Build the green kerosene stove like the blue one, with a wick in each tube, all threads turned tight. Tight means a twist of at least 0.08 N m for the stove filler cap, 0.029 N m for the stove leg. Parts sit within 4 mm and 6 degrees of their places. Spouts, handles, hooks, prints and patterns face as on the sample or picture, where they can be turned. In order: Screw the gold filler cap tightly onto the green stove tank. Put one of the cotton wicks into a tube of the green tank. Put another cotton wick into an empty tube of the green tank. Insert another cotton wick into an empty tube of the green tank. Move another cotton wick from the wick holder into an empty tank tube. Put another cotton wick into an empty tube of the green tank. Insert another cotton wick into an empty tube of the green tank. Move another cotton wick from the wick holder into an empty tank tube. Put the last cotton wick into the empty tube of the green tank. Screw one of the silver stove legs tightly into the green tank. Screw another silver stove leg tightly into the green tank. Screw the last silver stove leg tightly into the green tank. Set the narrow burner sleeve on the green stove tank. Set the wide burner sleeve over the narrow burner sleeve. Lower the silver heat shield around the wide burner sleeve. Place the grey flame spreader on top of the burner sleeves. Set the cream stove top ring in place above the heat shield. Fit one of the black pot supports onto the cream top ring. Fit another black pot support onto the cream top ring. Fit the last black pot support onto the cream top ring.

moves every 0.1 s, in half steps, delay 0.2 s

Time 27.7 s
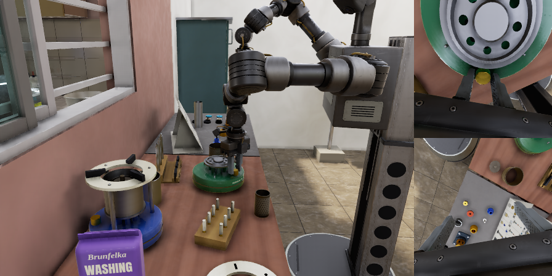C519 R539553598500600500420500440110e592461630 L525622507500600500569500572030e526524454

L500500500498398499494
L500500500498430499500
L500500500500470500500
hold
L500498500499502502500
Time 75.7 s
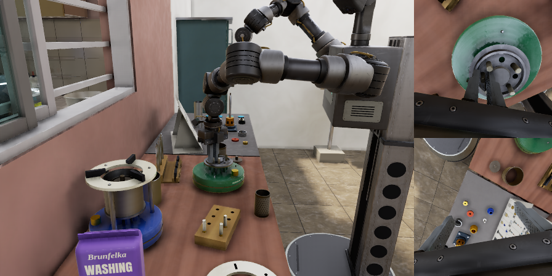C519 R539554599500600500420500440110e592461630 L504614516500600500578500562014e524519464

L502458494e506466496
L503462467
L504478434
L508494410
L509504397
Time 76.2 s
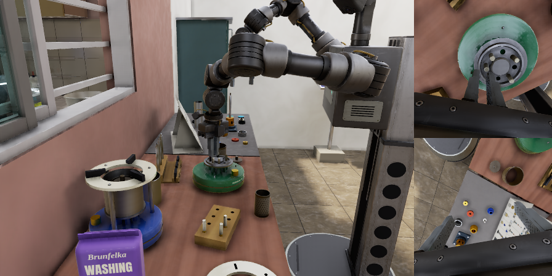C519 R539554599500600500420500440110e592461630 L505607511500600500578500562014e526514461

L510508393
L509510395500502500500
L511510398
L512512394e541506421
L512512394e546502425
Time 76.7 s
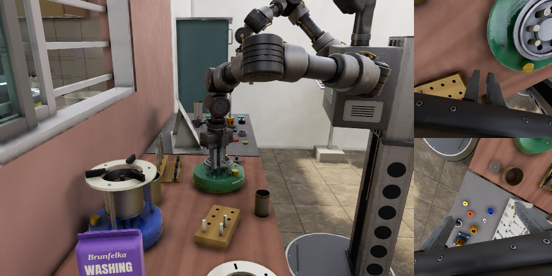C519 R539554599500600500420500440110e592461630 L507608484500600501579500562014e533514438

L509512395e547510427
L509512397e550514429
L509510397
L509516395
L510518400
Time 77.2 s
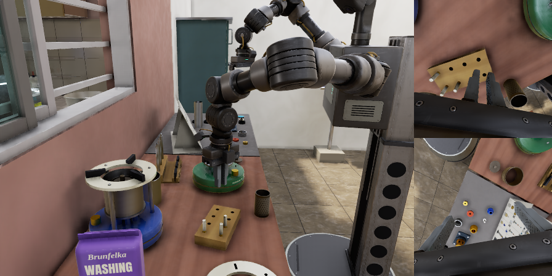C519 R539554598500600500420500440110e592461630 L509611457500600501579500562014e545516417

L508520418
L506520441
L503520467
L501518485
hold
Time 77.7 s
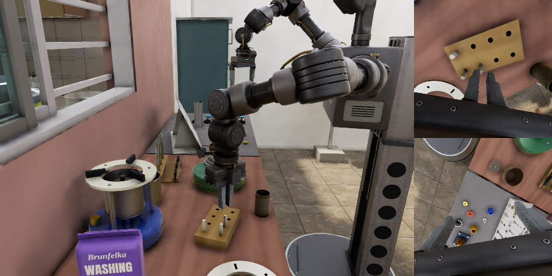C519 R539553598500600500420500440110e592461630 L512616435500600500579500562014e556521404

L500502500
hold
hold
L502514501500502500500
L502526501e498520499
L500532500e495526502
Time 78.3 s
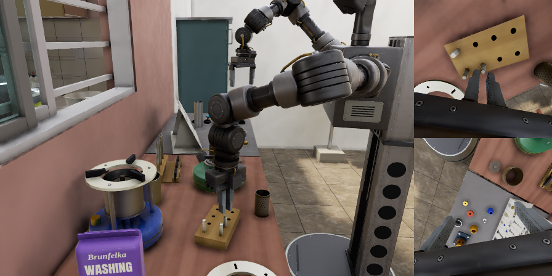C519 R539554599500600500420500440110e592461630 L512618435500600500579500562014e557522404

L500530500
L500520500
L500510500
hold
hold
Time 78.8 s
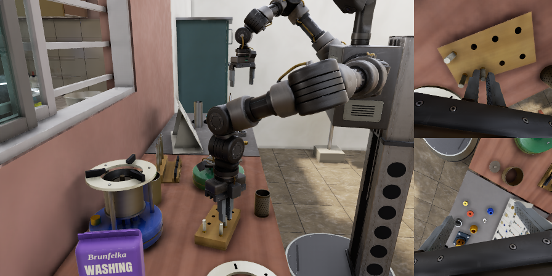C519 R539554598500600500420500440110e592461630 L512625435500600500579500561014e556527404

L500500500500500500486
hold
hold
hold
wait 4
L502498501
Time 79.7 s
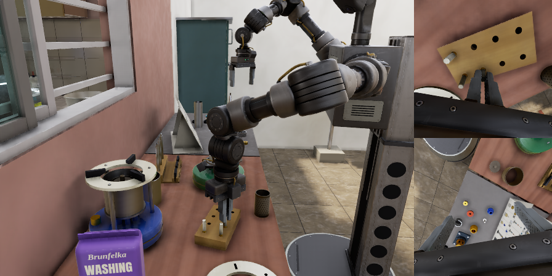C519 R539554599500600500420500440110e592461630 L512625435500600500579500561006e556527404

L502488501
L500476500
L500462500
L500454506
L501454532
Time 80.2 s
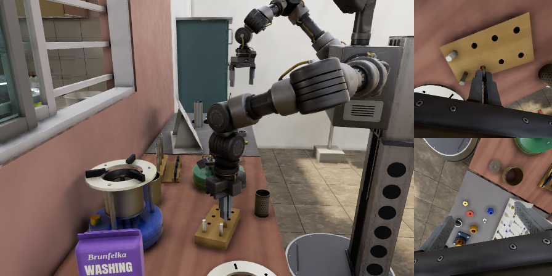C519 R539554598500600500420500440110e592461630 L512622434500600500579500561005e556526404

L503456565
L502462590
L503468601500498500500
L503474607e451476555
L505476606
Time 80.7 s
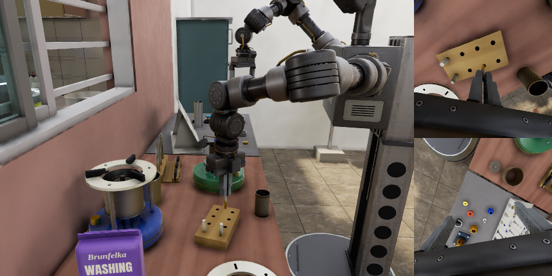C519 R539554598500600500420500440110e592461630 L512611449500600500579500561005e553522407

L505476608e446470574
L505476608e449464580
L503476607e454462583
L503476605e459476581
L505474606e462482584
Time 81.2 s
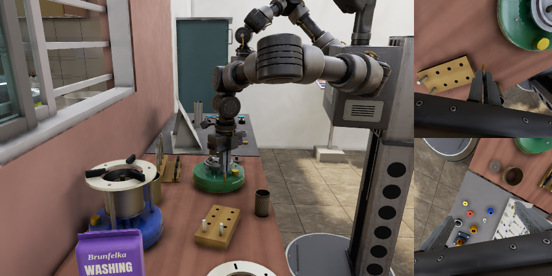C519 R539554598500600500420500440110e592460630 L513605477500600500579500562005e540514424

L505476606e465484587
L503476607500498500500e469480593
L503478607e477466602
L503484607e482468604
L503490601e487484597
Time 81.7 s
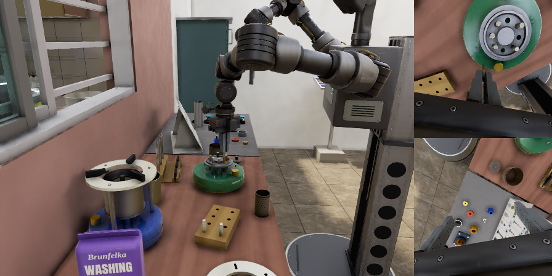C519 R539554598500600500420500440110e592461630 L514598505500600500578500562005e530508447

L504506584e489504581
L502520560
L501524532
L500522511
L500512500
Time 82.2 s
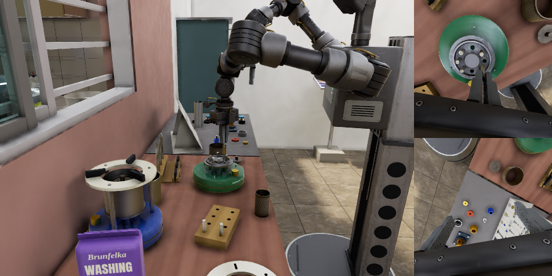C519 R539554599500600500420500440110e592461630 L515599526500600500578500562005e526505470

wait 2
L500500500
hold
L500506500
L500512500
L500514500
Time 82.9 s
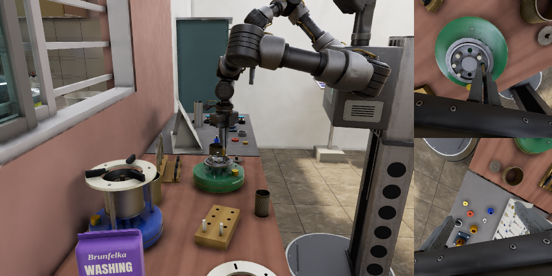C519 R539554599500600500420500440110e592461630 L515602527500600500578500562005e526507472

L500516500
L500526500
L500536500
L500544500
L500552500
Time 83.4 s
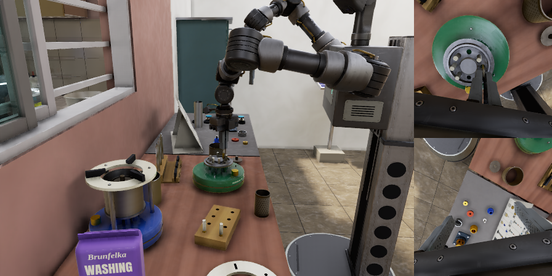C519 R539554599500600500420500440110e592461630 L515606527500600500578500562005e525510473

L500550500
L500540500
L500526500
L500520500
hold
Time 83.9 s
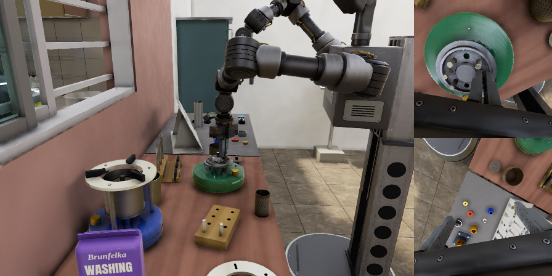C519 R539554598500600500420500440110e592461630 L515614527500600500578500562005e524516474

hold
L500510500501500498510
L500502500501500498509
L500500500
L500492500
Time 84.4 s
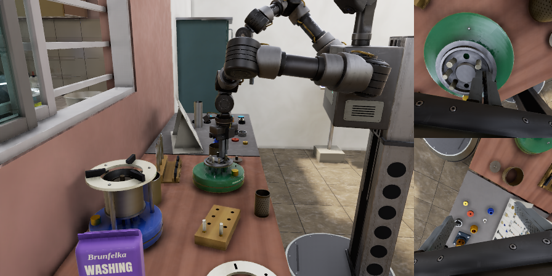C519 R539554599500600500420500440110e592461630 L515614527500600500578500562009e524516474

L502472501
L500458494500498500500
L494462464500486500500
L486476431500472500500e509480438
L483492405500464500500
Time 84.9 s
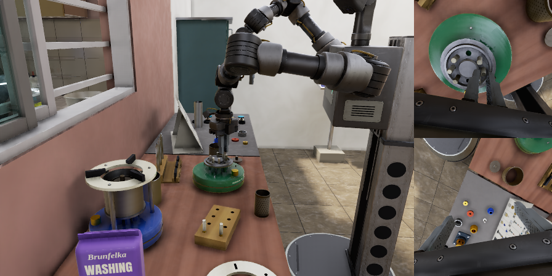C519 R539553599500600500420500440110e592461630 L515608526500600500577500563014e524513472

L481502392500462500500
L480508387500462500500
L482510390498462499500
L480510389498462499500
L479510391500462500500e533508418
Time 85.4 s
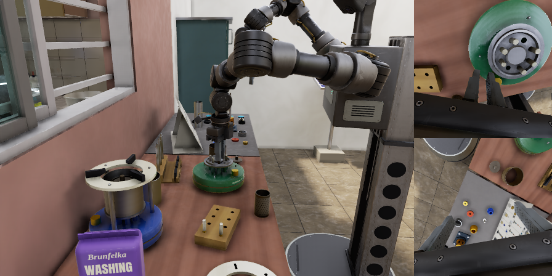C519 R539554598500600500420500440110e592461630 L510607500500600500553500585014e528512450

L480510389500462500500e536506422
L481508392500462500500
L480508389500460500500
L480510389500462500500
L479510391498462499500
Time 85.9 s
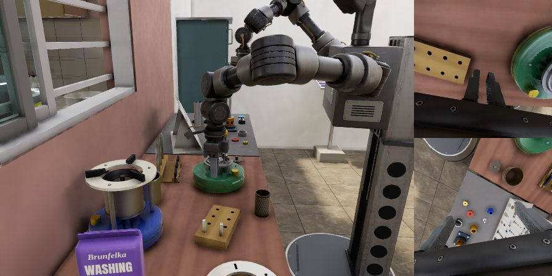C519 R539553598500600500420500440110e592461630 L504610471500600501520499598014e537515429

L481510392497462501500
L481512392499462502500e530508462
L480516393500464500500e526508469
L482518411500468500500
L488522432497476501500
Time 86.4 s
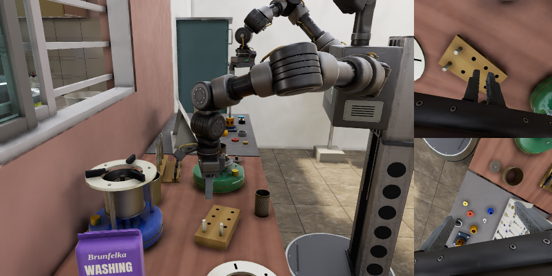C519 R539554599500600500420500440110e592461630 L499613442500600501485499599014e547519414

L493520459497486501500
L496518482
hold
hold
hold
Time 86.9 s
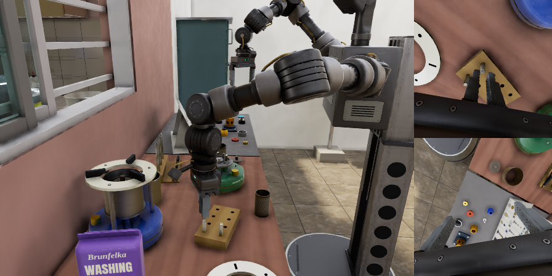C519 R539554599500600500420500440110e592461630 L497618429500600500470500595014e549522411

hold
hold
L502514501
L502528501
L502534501e499530497
L500528500e499524497
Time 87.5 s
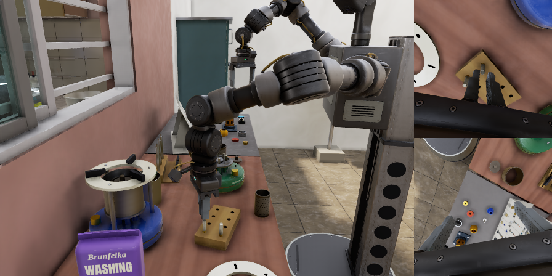C519 R539554599500600500420500440110e592461630 L497620429500600500471500596014e549523411

L501520498
L500510500
hold
hold
L500498500500500500486
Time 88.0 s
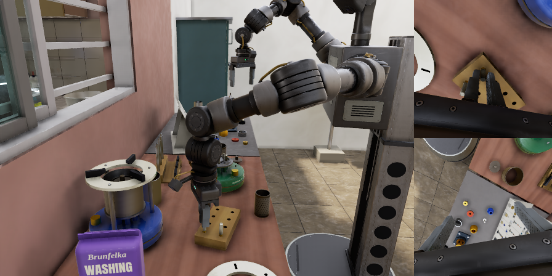C519 R539554598500600500420500440110e592461630 L497625429500600500470500596014e548527412

hold
hold
hold
hold
L500490500
L500476500
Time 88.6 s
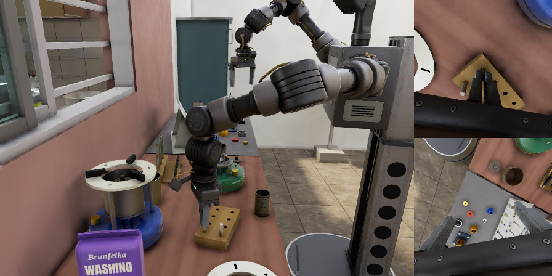C519 R539554599500600500420500440110e592461630 L497625429500600500470500596005e548527412

L502462501
L502454507500498500500
L507454534500496500500
L515458567500492500500
L521464592501490498500
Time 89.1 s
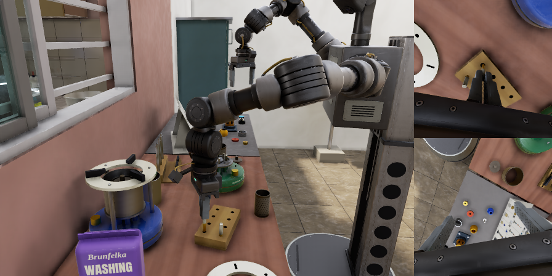C519 R539554598500600500420500440110e592461630 L497618429500600500470500595005e549524411

L522472605501488498500
L523476610501488498500
L524478612500488500500e467472546
L525478610501490498500e464462555
L525478610501490498500e462470561
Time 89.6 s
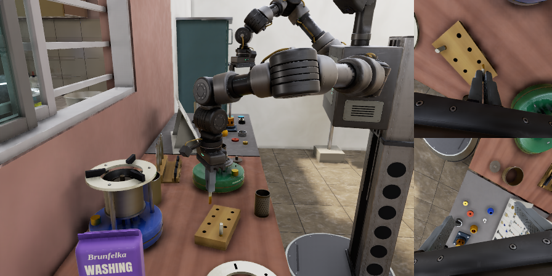C519 R539554599500600500420500440110e592461630 L502609453500600500462500592005e545521416

L523478610500488500500e462478565
L523480610500488500500e464472572
L523478610501488498500e466468579
L524478612501488498500e466474584
L525480610500488500500e469482587
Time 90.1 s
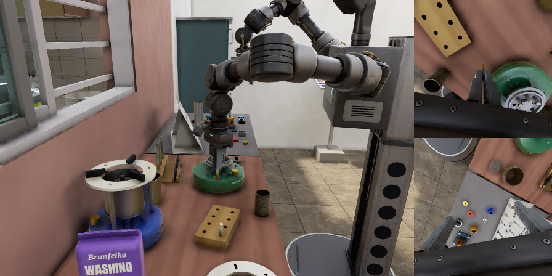C519 R539554599500600500420500440110e592461630 L508604481500600500452500588005e535513432

L524484608500490500500e474488586
L520492594500490500500e479494577
L517500574500492500500e484500562
L510508544
L503514520
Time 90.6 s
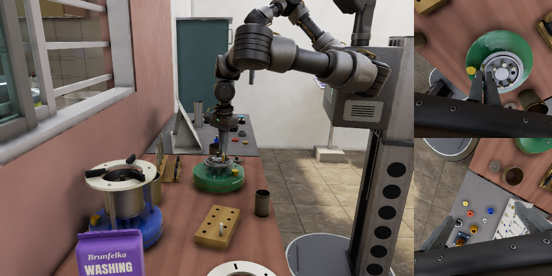C519 R539554599500600500420500440110e592461630 L514600510500600499444501583005e528508455

L500510506
hold
hold
hold
L502506501
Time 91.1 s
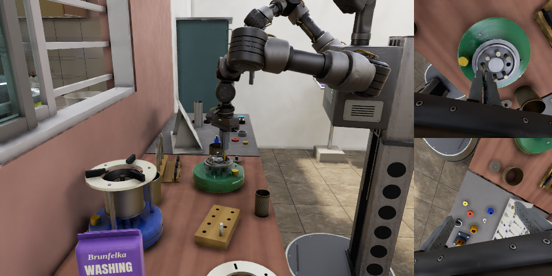C519 R539554598500600500420500440110e592461630 L515602516500600500442500582005e526510461

L500512500
L501516498
L500518500
L500526500
L500534500
L500546500
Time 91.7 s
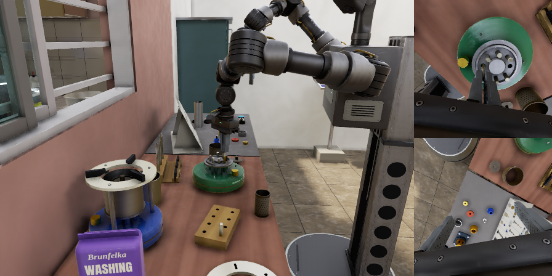C519 R539554599500600500420500440110e592461630 L515605516500600500442500582005e526512461

L500554500
L498550499
L500542500
L500528500
L500520500
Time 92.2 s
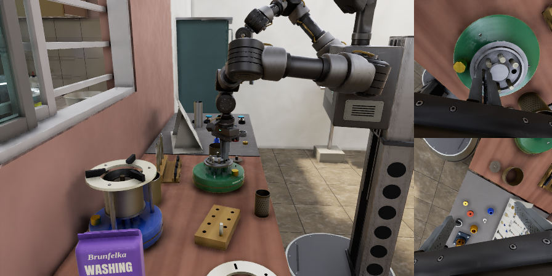C519 R539554599500600500420500440110e592461630 L515612516500600499442500582005e525517462

hold
hold
L500510500501500498510
L500502500501500498509
L498498499
L500488500
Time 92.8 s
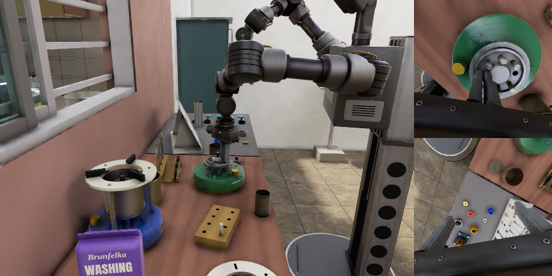C519 R539554599499600500420500440110e592461630 L515614516500600500442500582010e525518462

L502472501
L501458496e507466487
L497464467e511468468
L495478435500498500500
L494492409
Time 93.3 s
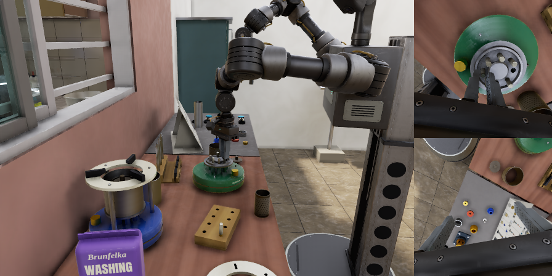C519 R539554599500600500420500440110e592461630 L515609516500600500442500582014e525515461

L492502397500498500500
L493508394500498500500
L492510397
L492510397500498500500e539502418
L492510396
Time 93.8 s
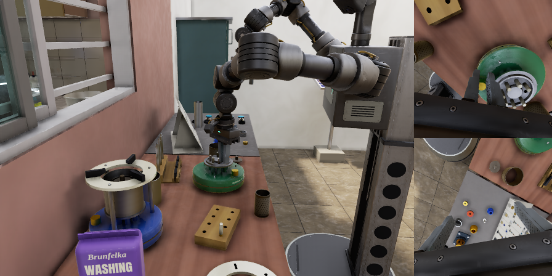C519 R539553598500600500420500440110e592461630 L513607493500600500441500581014e531514440

L494508396
L494510396500498500500
L492510396
L490510395
L492510397497498501500
